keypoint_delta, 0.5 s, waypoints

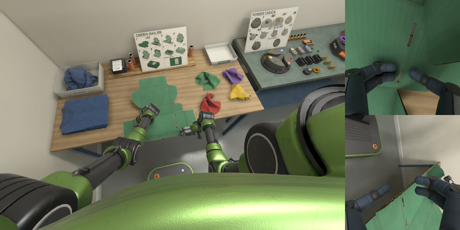R 75 949 286, -75 61 -25, -61 -79 -9, 46, tips 0 -32 130, 12 31 130, -12 31 131. L -215 987 379, -9 99 8, -94 -6 -34, 23, tips 0 20 126, 12 -19 126, -12 -20 128. Base. Camera 1787, 0 91 42, 100 0 0

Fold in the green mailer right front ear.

R483467540503503500497496499t500500499i500500500m500500500 L498508497491499498504501502t500504503i500497504m500497502 B500500500
